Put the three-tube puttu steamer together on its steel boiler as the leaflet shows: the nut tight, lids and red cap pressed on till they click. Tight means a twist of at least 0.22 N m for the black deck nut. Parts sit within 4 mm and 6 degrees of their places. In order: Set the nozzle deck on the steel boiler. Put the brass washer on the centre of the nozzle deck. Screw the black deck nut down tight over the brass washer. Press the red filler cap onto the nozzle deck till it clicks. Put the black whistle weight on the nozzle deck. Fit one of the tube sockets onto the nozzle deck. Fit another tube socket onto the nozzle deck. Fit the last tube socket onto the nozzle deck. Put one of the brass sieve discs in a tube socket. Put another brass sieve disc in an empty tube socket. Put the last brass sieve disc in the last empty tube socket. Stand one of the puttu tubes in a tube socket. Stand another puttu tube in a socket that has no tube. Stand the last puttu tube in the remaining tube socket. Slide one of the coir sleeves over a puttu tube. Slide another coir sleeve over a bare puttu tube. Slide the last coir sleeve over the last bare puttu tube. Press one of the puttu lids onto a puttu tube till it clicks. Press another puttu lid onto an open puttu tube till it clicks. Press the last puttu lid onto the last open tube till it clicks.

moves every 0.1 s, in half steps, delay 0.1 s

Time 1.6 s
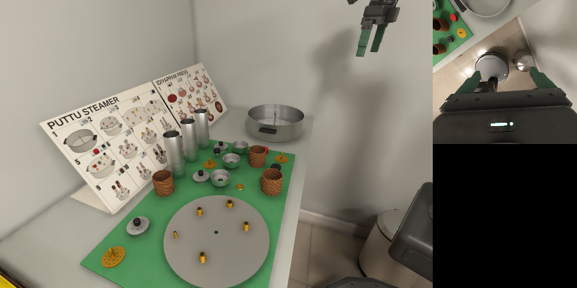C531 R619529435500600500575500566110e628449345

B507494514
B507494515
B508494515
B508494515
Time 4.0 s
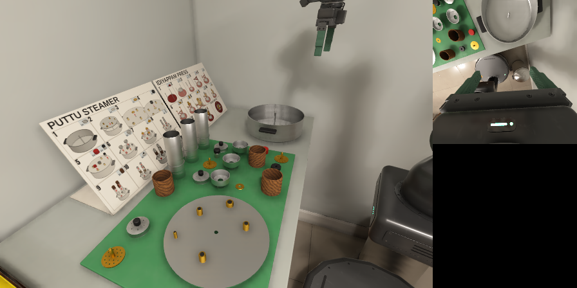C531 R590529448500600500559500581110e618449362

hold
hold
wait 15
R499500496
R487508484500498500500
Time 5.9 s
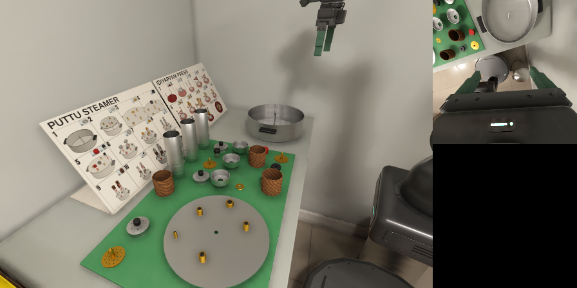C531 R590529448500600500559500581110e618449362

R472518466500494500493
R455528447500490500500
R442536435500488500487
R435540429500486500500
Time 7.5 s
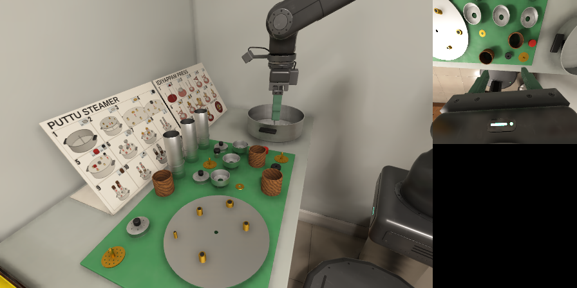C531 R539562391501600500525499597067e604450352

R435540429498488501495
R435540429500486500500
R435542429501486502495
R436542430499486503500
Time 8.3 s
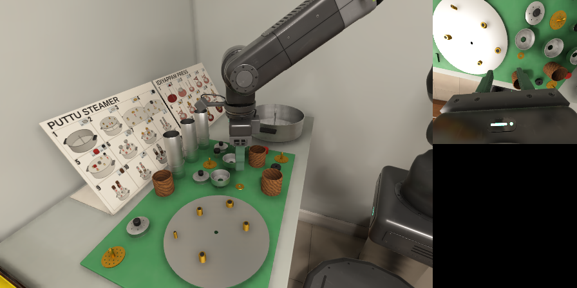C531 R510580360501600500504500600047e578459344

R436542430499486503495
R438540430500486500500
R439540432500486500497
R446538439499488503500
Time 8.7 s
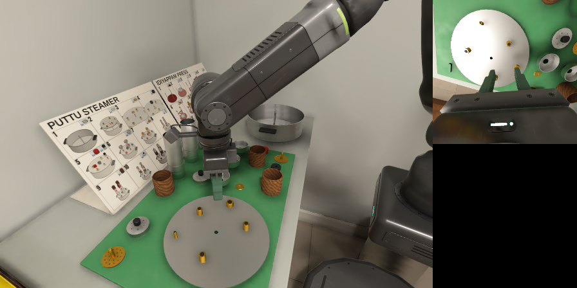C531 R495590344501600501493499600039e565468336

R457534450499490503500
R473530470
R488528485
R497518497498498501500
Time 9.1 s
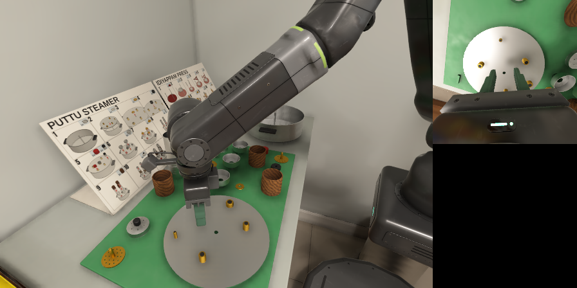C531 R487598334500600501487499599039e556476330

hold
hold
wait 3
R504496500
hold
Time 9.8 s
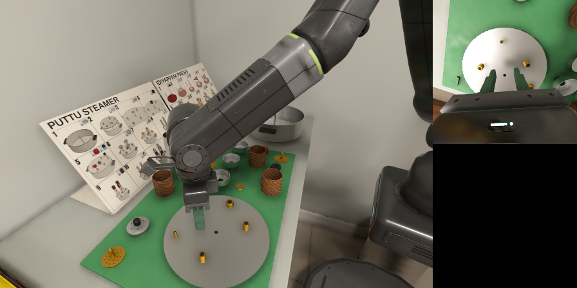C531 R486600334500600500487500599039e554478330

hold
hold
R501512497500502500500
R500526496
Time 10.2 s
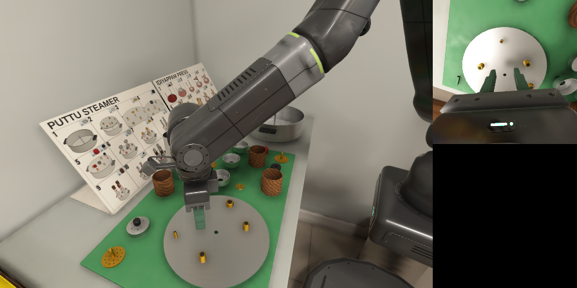C531 R487599334500600500487500599039e554477330

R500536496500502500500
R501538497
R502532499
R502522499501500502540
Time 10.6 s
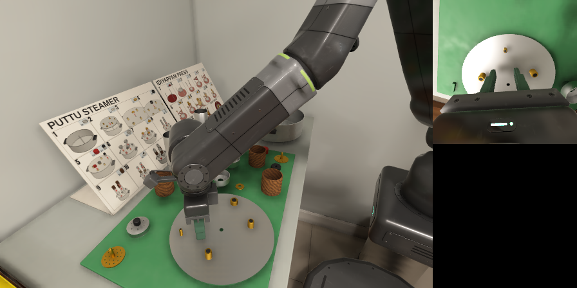C531 R486608333501600500488500599039e550481328

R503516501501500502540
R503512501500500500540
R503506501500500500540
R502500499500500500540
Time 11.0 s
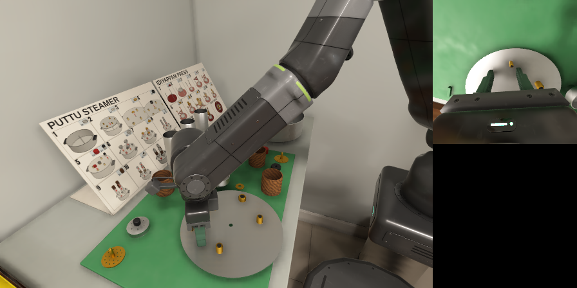C531 R486612333500600500488500599060e548484328

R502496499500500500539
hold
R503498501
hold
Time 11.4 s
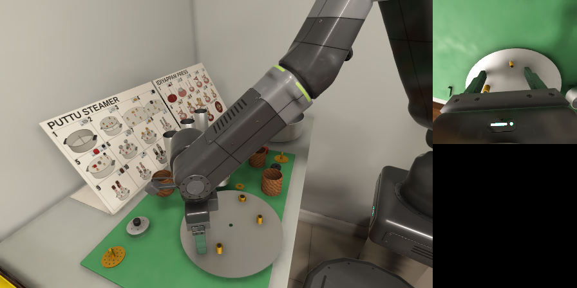C531 R486612333500600500488500599096e548484328

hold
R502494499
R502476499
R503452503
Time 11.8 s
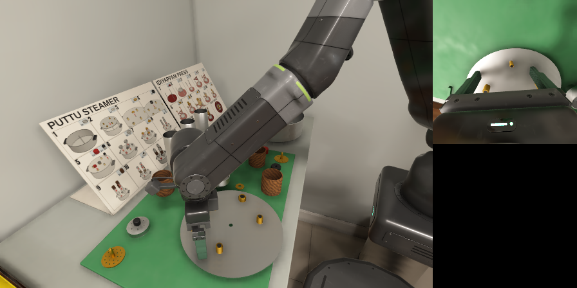C531 R486611333500600500488500599110e548484328

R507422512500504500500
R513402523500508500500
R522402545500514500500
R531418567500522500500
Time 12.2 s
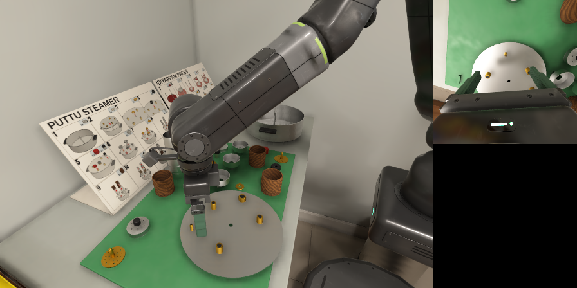C531 R488593337500600500492500600110e556475331

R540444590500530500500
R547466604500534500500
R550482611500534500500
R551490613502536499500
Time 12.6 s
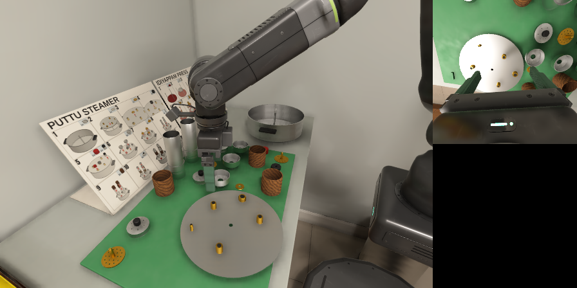C531 R495583355500600500512500599110e567466341

R551494613502536499500
R551496613500536500500
R551494613500536500500
R551494613502536499500
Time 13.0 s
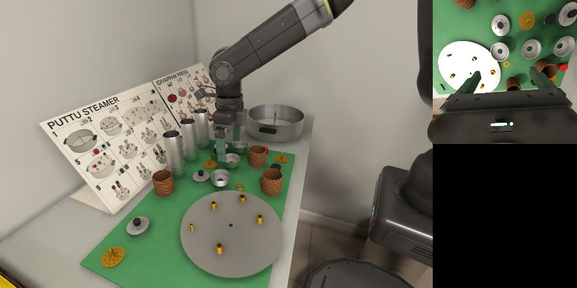C531 R506581380500600500539500592110e572463352

R551494613502536499500
R551494613502536499500
R551494613500536500500
R551494613500536500500
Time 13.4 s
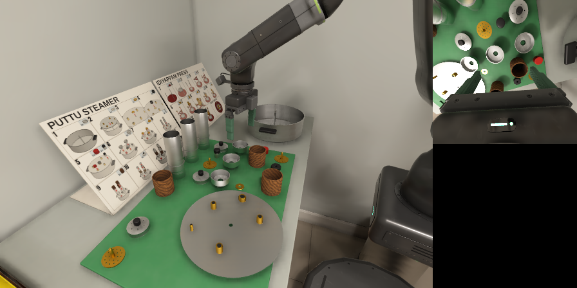C531 R518580408500600500566500575110e576463364

R551494613502536499500
R550494611502536499500
R550494611502536499500
R551494613502536499500
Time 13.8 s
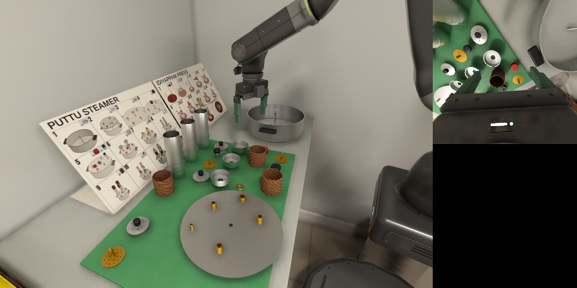C531 R528579430500600500582500557110e579465376

R550494611502536499500
R549494610500536500500
R548494606500536500500
R545496598502532499500
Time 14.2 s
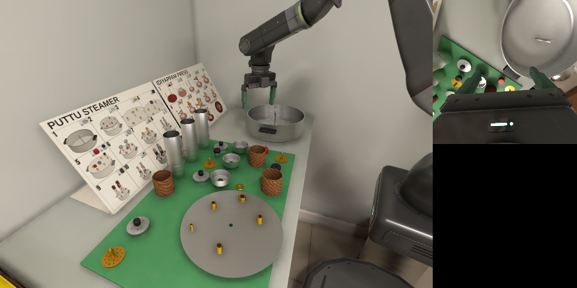C531 R540578459500600499596500529110e582470390

R536498580502526499500
R528502560502520499500
R516512535503512501500
R508522514
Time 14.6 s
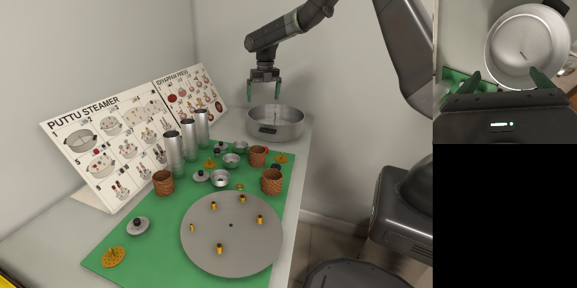C531 R548578475500600500599500510110e583476401

R501514504500502500500
hold
R501498497
hold
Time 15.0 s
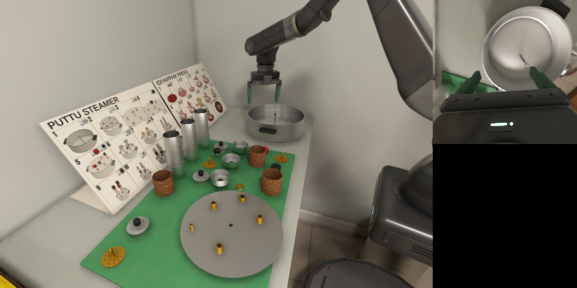C531 R548581477500600500600500509110e583478403

hold
hold
R499500496
R498500494
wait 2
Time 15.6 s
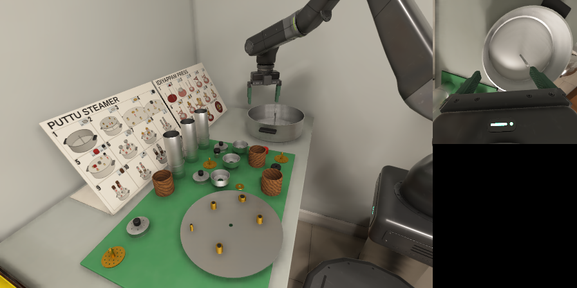C531 R548581476500600500600500509110e583478403

hold
R494500474502496499497
R488502449502494499500
R482504421500492500500
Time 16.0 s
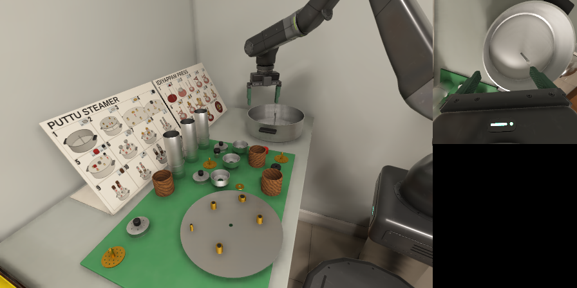C531 R547582473500600500599500511110e583477402

R477506402498490501500
R473508392500488500500
R473508392500488500483
R473508392500488500500
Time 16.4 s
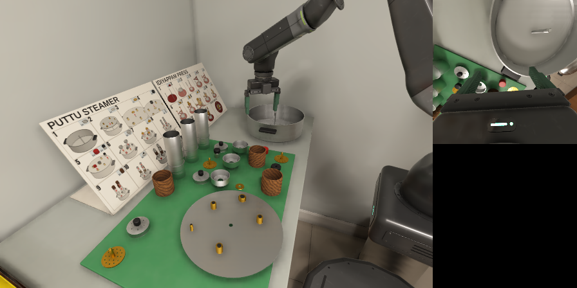C531 R541584451500600501598500519096e582470390

R474508394500488500494
R474508394498488501500
R475508394498488501494
R475508392500488500500
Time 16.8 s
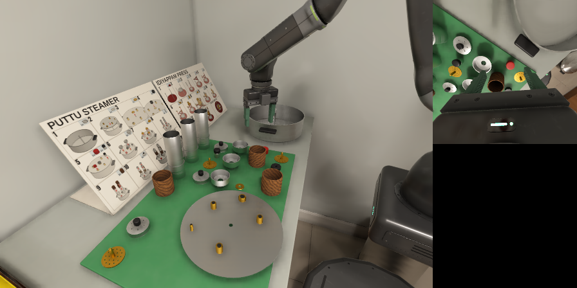C531 R535586428500600500596500528078e580465378

R473508392500488500494
R474510394498488501500
R474510396498488501494
R474508394498488501500
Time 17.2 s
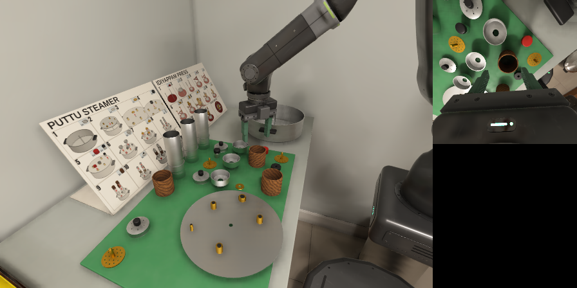C531 R530588407500600501594499535072e578462366

R475508394498488501494
R475510394500490500500
R474508394500490500494
R474508394498488501500
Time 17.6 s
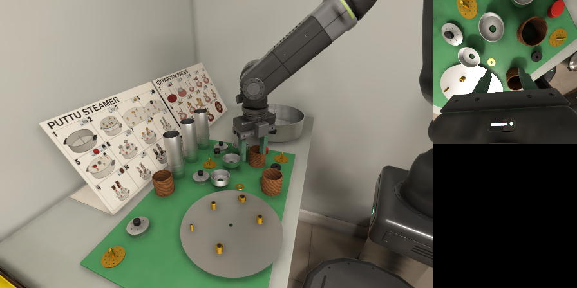C531 R523590381501600501590499544054e576461354

R476508395498488501495
R476510395498488501500
R474510394498488501494
R472508395498488501500
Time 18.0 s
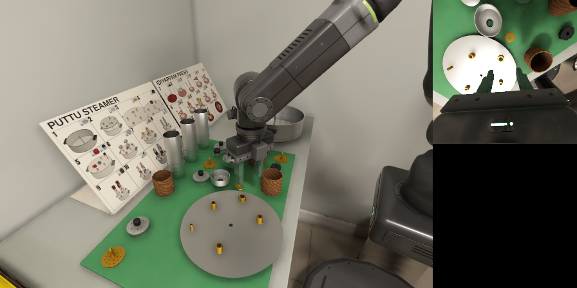C531 R517593357500600501585499552043e573462343

R475508398498488501496
R480510411498490501500
R482510427498492501500
R489516455
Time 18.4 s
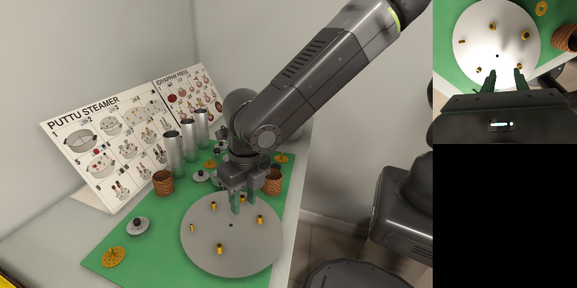C531 R511595336500600501581499559039e570464332

R496524480500498500500
R500516494
hold
hold
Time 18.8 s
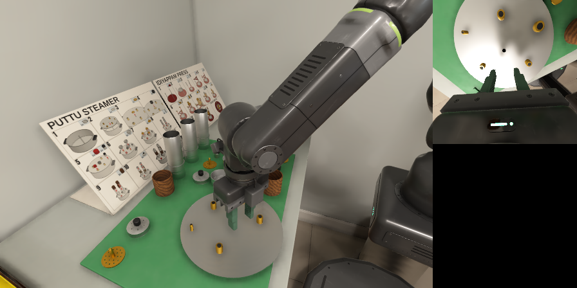C531 R510599331500600501580499561039e567467328

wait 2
R501500504
R502500506
R503498503
hold
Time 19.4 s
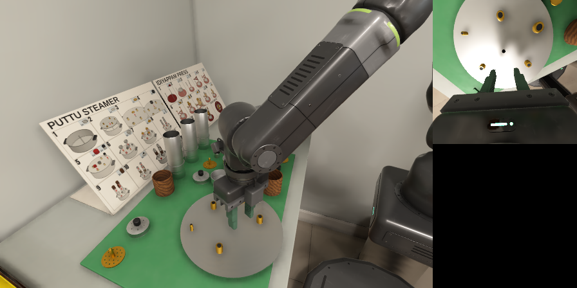C531 R510599332500600501580499561039e567467328

hold
hold
R503512501
R503528501
R501540502
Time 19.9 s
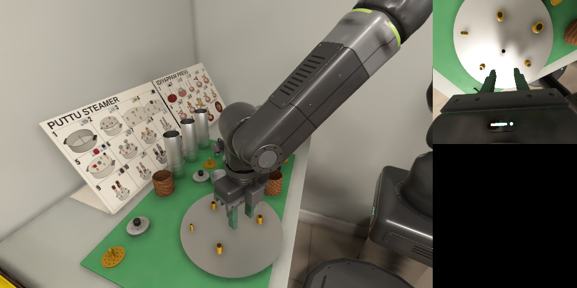C531 R510600332500600501580499561039e566468328

R501542502498502501500
R503534501
R503524501501500502540
R502516499501500502540
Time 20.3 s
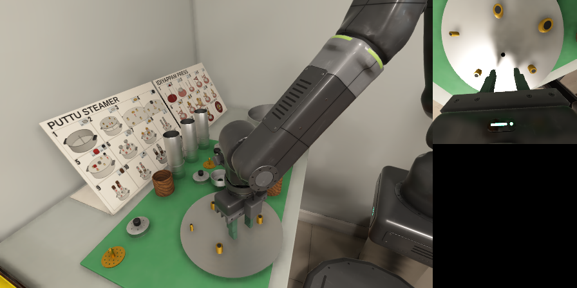C531 R510608332501600500580500560039e560472327

R502512499500500500540
R503506501500500500540
R503500501500500500540
R503498501500500500535
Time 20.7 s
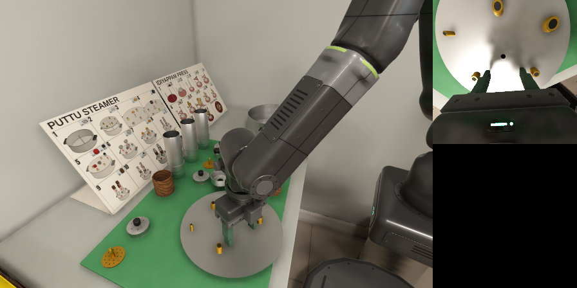C531 R510612332500600500580500560075e559474326

hold
hold
hold
hold
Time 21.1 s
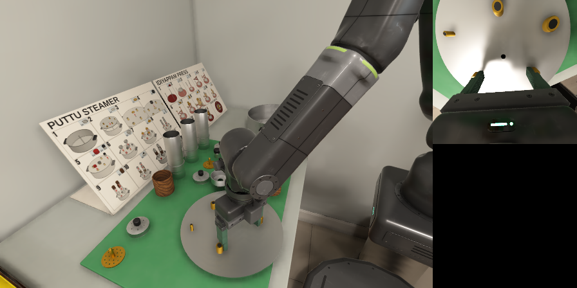C531 R510612332500600500580500560095e558474326

R502494499
R502474499
R503446501
R501414504
R503396507501502502500
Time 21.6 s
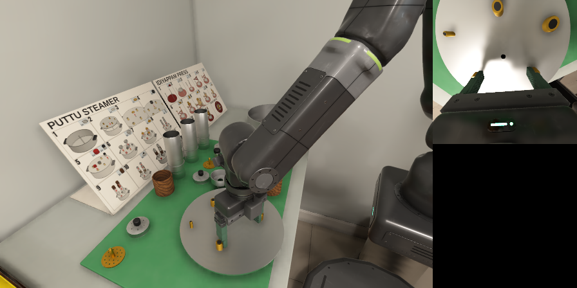C531 R510607332501600500580499560095e562471327

R511400523501508502500
R519416544501516502500
R530442570501526502500
R537464589503532501500
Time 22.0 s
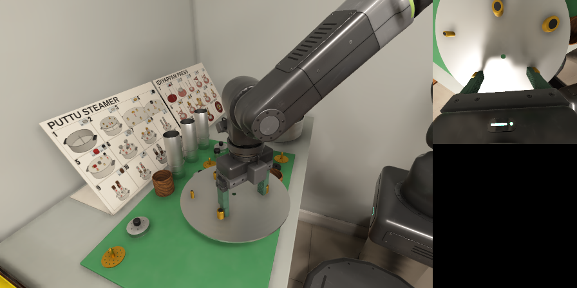C531 R513587337501600499584500554095e576461333

R541480598503534501500
R542486602503536501500
R543490604503536501500
R543490604503536501500
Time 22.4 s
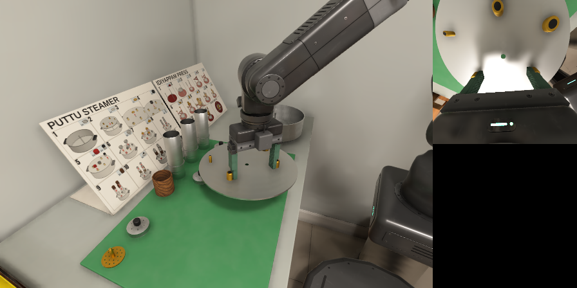C531 R521582358500600499595500530095e583457342

R543492604503536501500
R545490603503536501500
R544490601502536499500
R544490601502536499500
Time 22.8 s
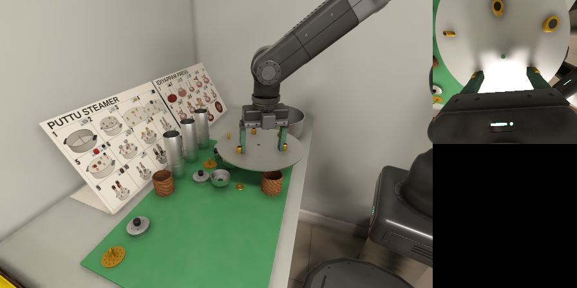C531 R530581381500600499600500502095e587455352

R543490604503536501500
R543490604504536500500
R543490604504536499500
R543490604502536499500
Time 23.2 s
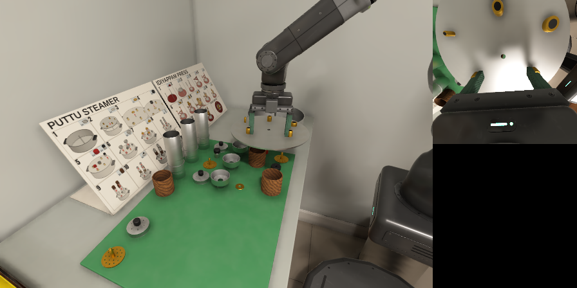C531 R538581400500600499597500477095e589456362

R543490604502536499500
R542492602504536499500
R542492602504536499500
R543490604504536499500
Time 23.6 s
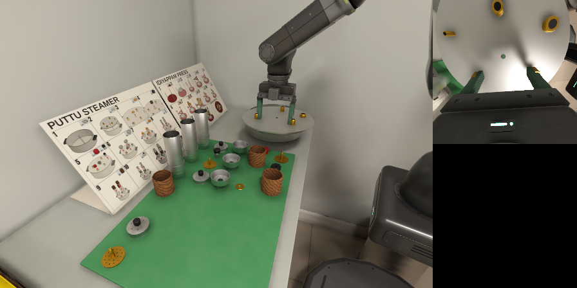C531 R549579426500600498585499448095e591458373

R543490604504536499500
R541492598504534499500
R535494585504530499500
R529496568502524499500
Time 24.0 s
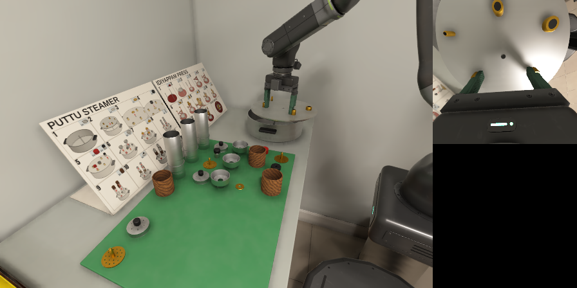C531 R558579448500600499568499426095e592462385

R517508543502516499500
R507518519
R503512503504502499500
R502498499
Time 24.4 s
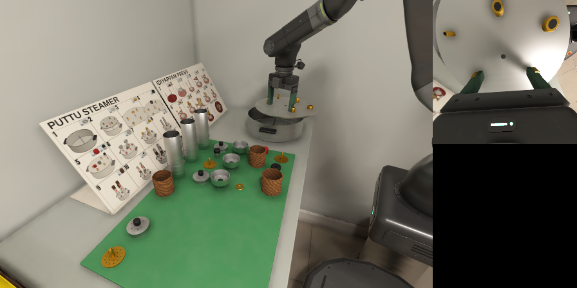C531 R562582459500600499558499418095e592466392

hold
hold
hold
hold
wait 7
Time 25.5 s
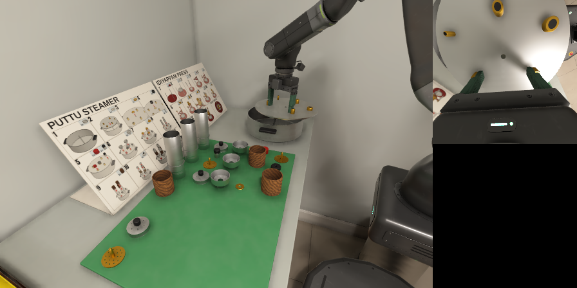C531 R562582459499600500557500418095e592466392

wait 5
R488494520
R475494540503500497500
R468498551
R470502548503498497500
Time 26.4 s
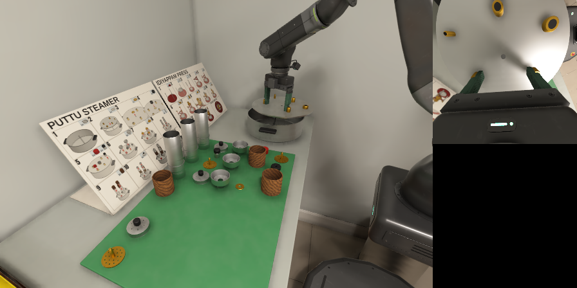C531 R558582465500600500557500418095e590468395

R481512533
R491518514
R499510503
hold
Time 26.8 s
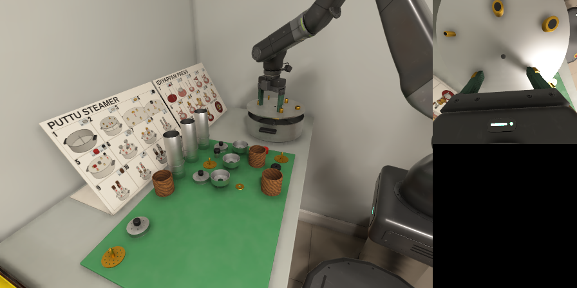C531 R554586471501600500558500418095e585475401

hold
hold
hold
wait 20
R505496502503502497500
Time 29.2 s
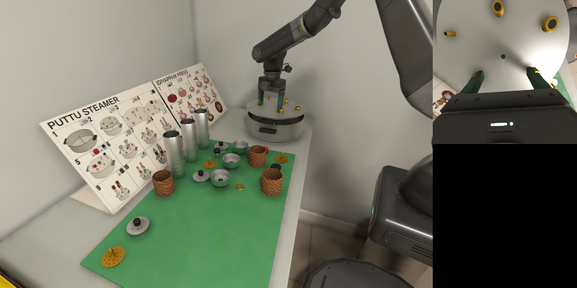C531 R554586471501600501558500418095e585475401

R509498505
R507500502
R504502499
R501508497
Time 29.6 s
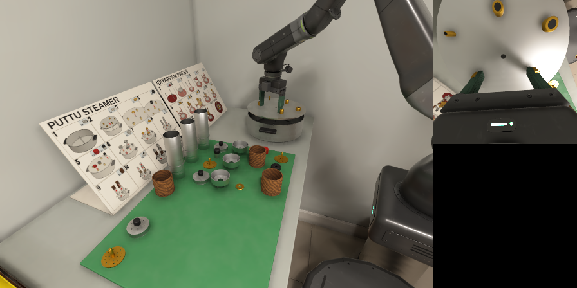C531 R556588472502600501557500418095e585475402

R501514497
R501514497
R501512497
R501508497
